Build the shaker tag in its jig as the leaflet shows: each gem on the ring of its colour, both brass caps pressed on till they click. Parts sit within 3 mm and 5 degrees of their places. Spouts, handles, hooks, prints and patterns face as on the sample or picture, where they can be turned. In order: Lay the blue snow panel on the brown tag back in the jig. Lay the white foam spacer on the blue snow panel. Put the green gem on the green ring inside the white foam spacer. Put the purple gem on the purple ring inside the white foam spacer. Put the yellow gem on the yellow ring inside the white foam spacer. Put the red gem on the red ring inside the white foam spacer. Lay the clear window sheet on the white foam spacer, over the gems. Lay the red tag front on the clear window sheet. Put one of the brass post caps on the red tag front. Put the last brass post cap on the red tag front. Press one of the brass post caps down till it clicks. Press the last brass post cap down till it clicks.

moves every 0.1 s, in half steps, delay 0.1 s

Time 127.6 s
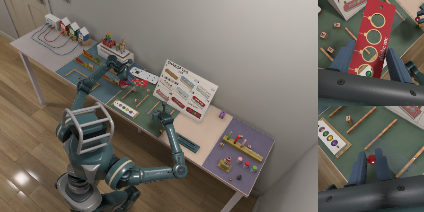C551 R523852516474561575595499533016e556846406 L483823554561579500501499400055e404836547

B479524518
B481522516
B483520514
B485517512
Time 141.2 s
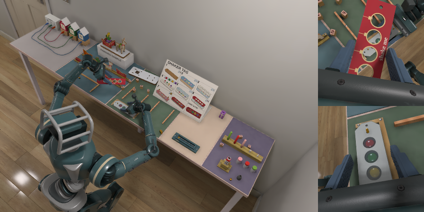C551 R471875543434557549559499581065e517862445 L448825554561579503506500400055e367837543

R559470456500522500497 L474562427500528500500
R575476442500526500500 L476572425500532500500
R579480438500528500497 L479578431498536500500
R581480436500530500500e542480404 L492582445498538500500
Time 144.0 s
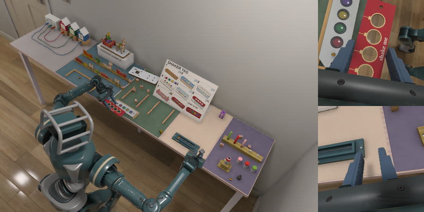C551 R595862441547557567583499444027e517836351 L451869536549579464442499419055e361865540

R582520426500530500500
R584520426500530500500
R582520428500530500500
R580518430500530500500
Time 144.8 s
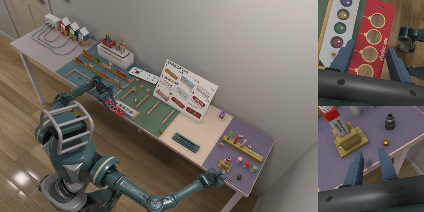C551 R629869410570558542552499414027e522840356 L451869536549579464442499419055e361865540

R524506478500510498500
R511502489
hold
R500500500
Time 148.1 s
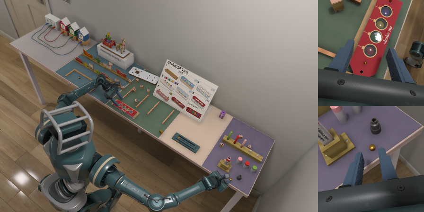C551 R633870406573557538547498412027e523842359 L460873551559577475462499407057e368865540

L430500555499466494500e423514488
L430500557499464494497
L430498557499464494500
L428498555499464494497
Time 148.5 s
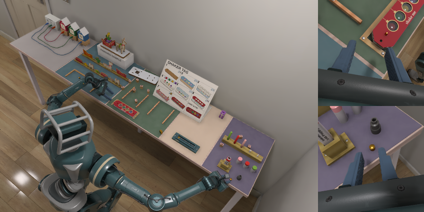C551 R633870406573557538547498412027e523842359 L444873563567573492489499401051e350867538

L428500555501466494500
L428500557501466494497
L427500559501464494500
L428500557501464494497
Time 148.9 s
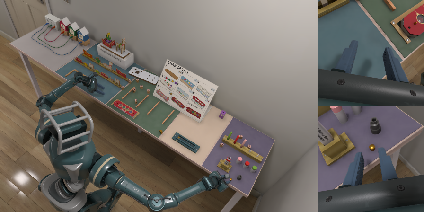C551 R633870406573557538547498412027e523842359 L428873576571570511516499401045e334866533

L426500557503466492500
L426500557503466492497
L426498557503464494500
L424498556502464496497
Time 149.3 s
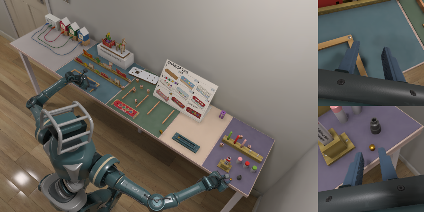C551 R633870406573557538547498412027e523842359 L412873588569566531542499409039e321862527

L422500556505464494500
L424500556505464494497
L424498556505464494500
L424500556504464496497
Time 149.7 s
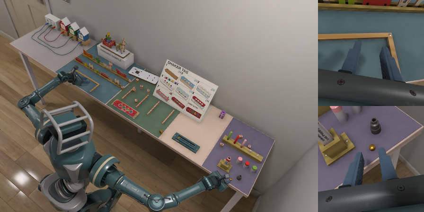C551 R633870406573557538547498412027e523842359 L395872601560562550565499424033e311855521

L424500554504466496500
L432504549504470496497
L447516543504474498500
L466524533504482498500
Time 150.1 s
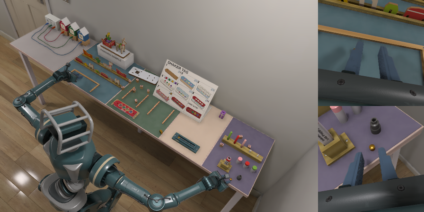C551 R633870406573557538547498412027e523842359 L379873612548559566581499442027e307849518

L488526519
L499520510500498500500
hold
hold
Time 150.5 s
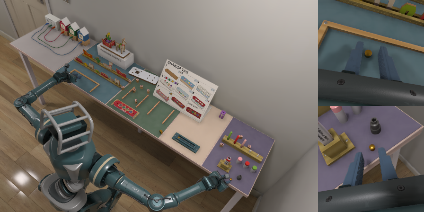C551 R633870406573557537547498412027e523842359 L377878616544558569584499446027e307851518

hold
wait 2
L500508502500500500495
L499518506
L501520506
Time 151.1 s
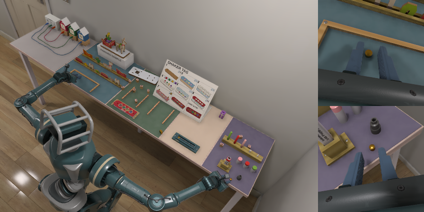C551 R633870406573557538547498412027e523842359 L377879617544558569584500446022e308851518

L503516506
L502508502
L500502500
hold
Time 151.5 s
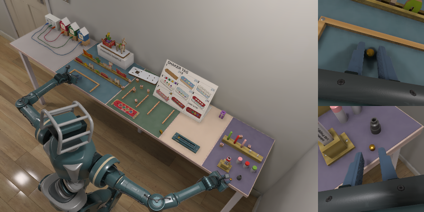C551 R633870406573557538547498412027e523842359 L377882618544558569584500446022e309854519

L500500500500500500478
hold
hold
hold
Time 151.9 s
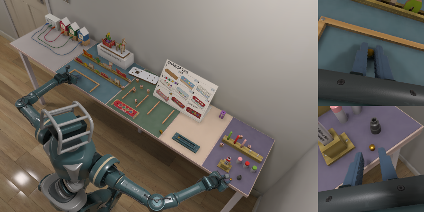C551 R633870406573557538547498412027e523842359 L377881618544558569584500446013e309854519

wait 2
L500478500
L504458496500502500500
L524458482500510500500
L546474465500518500500
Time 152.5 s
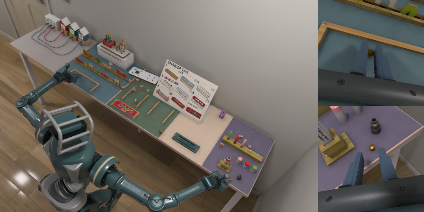C551 R633870406573557538547498412027e523842359 L377877617544558569584500446012e309853519

L566486449500524500500
L577494436500530500500
L582500432500532500500
L584502432500532500500
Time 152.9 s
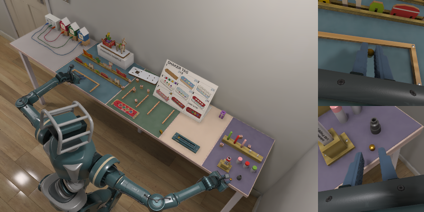C551 R633870406573557537547498412027e523842359 L391873607556558560573500432012e309853520

L584500430500534500500
L582498430500534500500
L582498432498532500500
L582500430498532500500
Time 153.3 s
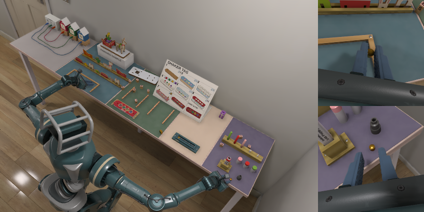C551 R633870406573557537547498412027e523842359 L409873591569558544554500416012e313858522

L582500430500532498500
L582498430500534498500
L580498432500532500500
L578500430500532500500
